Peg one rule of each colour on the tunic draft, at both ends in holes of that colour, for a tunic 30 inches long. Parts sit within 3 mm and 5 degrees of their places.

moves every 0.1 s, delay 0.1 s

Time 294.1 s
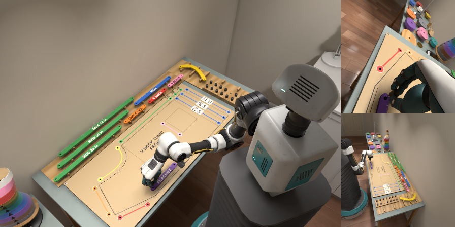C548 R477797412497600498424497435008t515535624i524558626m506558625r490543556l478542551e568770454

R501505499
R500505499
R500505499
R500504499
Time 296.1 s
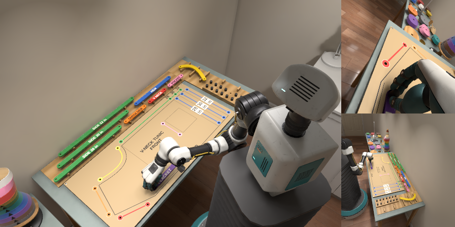C548 R477805412497600498424496435010t515533624i524559626m506558625r490543556l478542551e571771452

Rt500488500i500513500m500513500r500500503l500498504
Rt500488500i500511499m500510500r500499504l500499503
Rt500489500i500507499r500498507l501498506
Rt500492500r500499504
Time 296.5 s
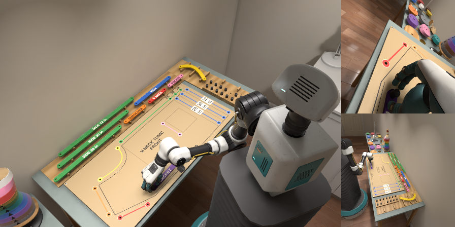C548 R477805412497600498424497435032t515523624i524571625m506570625r490542559l478540554e571771452

Rr500501504l500500503
R500497499r500500502l500500502
R500488499t500499500r500500502
R499478502t500503500
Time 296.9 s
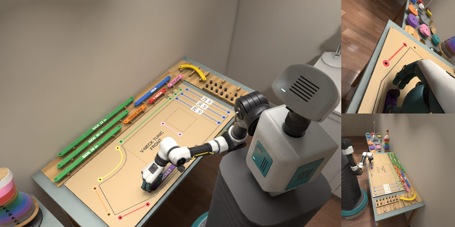C548 R477804413498600498424497435039t515517624i524571625m506571625r490542564l478540558e571771452

R494475514500505500500t500505500r500499501l501500501
R488479529500510500500t500505500r500499501
R482488543500515500500
R480495551500519500500r500500501l500500501
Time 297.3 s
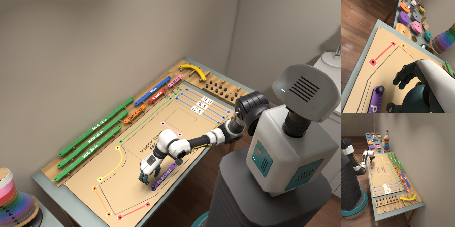C548 R474796420497600498418496442034t515522624i524571625m506571625r490540565l479539559e567768462

R478498555500521500500r500500501
R478498554500521500500
R478499554501521500500
R478499554501521500500
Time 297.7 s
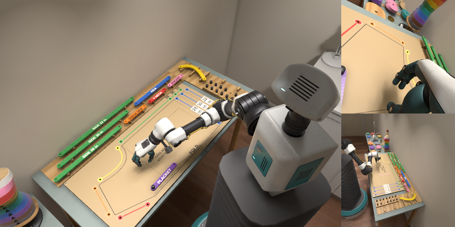C548 R465796442497600498406497467033t515522624i524571625m506571625r490540566l479539560e562753485

R478499555501521500500
R478499555500521500500
R480499555500521501500
R482499555501521501500
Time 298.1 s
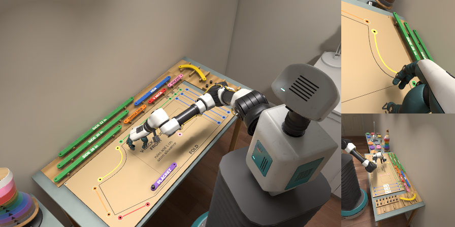C548 R456796464497600499400497495033t515523624i524571625m506571625r490540566l479539560e557739496

R484498556501521500500
R486498557500521500500
R489498558500521500500
R493499559501521500500
